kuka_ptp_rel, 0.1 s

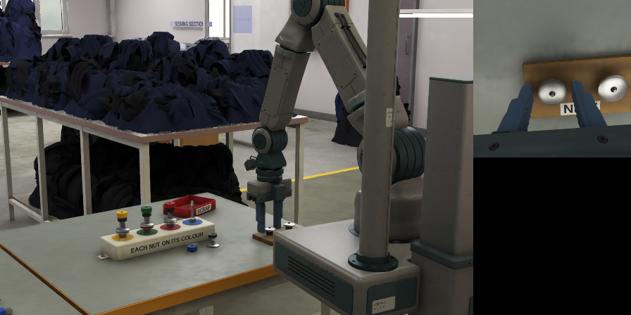R joints -10 31 3 132 -7 18 9, 420 81 855, 0 -1 -100, 18 -98 0, 42. Torso joints 545. Base. Camera -987 896 1373, 87 -45 -21, -46 -89 0

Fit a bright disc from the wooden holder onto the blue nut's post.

PTP_REL {A1 0.14, A2 0.10, A3 0.02, A4 -0.06, A5 -0.04, A6 -0.02, A7 -0.13}
GRIP(2.4)
